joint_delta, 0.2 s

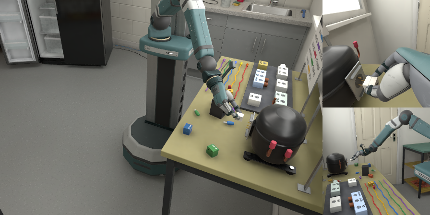R joints -44 48 88 -18 65, 580 550 116, 4 80 -60, 100 -5 1, 10, tips 15 29 124, 16 62 125, 7 45 63. Torso joints 628. Base. Camera 1388 559 643, -77 -30 -57, -40 92 5

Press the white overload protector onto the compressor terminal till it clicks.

R502523451534514490t503529489i505475489m500500500 B500500500
